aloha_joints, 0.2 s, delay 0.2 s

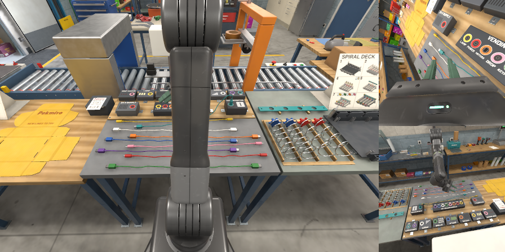R joints 1 32 81 52 77 -59, 535 120 1002, -1 76 -64, 64 -49 -59, 28. Torso joints 407. Base. Head 0 45. Camera -87 0 1452, 71 0 -71, 0 -100 0
[0.021, 0.553, 1.416, 0.902, 1.339, -1.022, 0.25, 0.407, 0.000, 0.000, 0.000, 0.001, 0.784]

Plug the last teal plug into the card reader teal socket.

[-0.079, 0.537, 1.444, 0.932, 1.285, -1.281, 0.25, 0.407, 0.000, 0.000, 0.000, 0.001, 0.784]
